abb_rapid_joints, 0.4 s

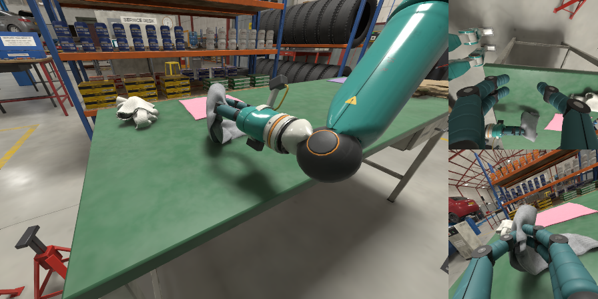R joints 79 63 -119 123 -39 -91 -118, 508 -249 931, 100 3 0, 3 -94 -33, 3, tips 0 -13 146, 12 6 147, -12 8 148. L joints 107 60 -94 93 -64 67 49, 499 130 999, 0 -25 -97, 100 0 0, 45, tips 0 32 145, 12 -30 146, -12 -31 146. Torso joints 477. Base. Head -32 31. Camera 185 -47 1053, 73 -45 -52, -52 -85 0
T_ROB_R: MoveAbsJ [78.7,63.3,-119.5,122.8,-39.4,-91.5,-117.7], vmax, fine, tool0;
T_ROB_R: g_MoveTo 3.4;
T_ROB_R: Set_thumb [0.0,-13.3,146.3];
T_ROB_R: Set_index [11.5,6.0,147.1];
T_ROB_R: Set_middle [-11.5,8.4,147.8];
T_ROB_L: MoveAbsJ [107.4,59.9,-93.8,93.3,-64.1,66.9,49.3], vmax, fine, tool0;
T_ROB_L: g_MoveTo 45.3;
T_ROB_L: Set_thumb [0.0,31.8,145.4];
T_ROB_L: Set_index [11.5,-30.4,146.3];
T_ROB_L: Set_middle [-11.5,-30.9,146.3];
Set_torso [476.9];
Set_base [0.0,0.0,0.0];
Set_head [-31.5,31.4];

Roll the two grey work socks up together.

T_ROB_R: MoveAbsJ [82.3,73.6,-115.7,124.4,-42.6,-77.9,-100.7], vmax, fine, tool0;
T_ROB_R: g_MoveTo 0.0;
T_ROB_R: Set_thumb [0.0,13.0,131.9];
T_ROB_R: Set_index [11.5,-13.1,136.9];
T_ROB_R: Set_middle [-11.5,-13.7,137.1];
T_ROB_L: g_MoveTo 45.4;
T_ROB_L: Set_thumb [0.0,32.3,145.4];
T_ROB_L: Set_index [11.5,-30.4,146.2];
T_ROB_L: Set_middle [-11.5,-30.9,146.4];
Set_base [0.1,-0.2,0.0];
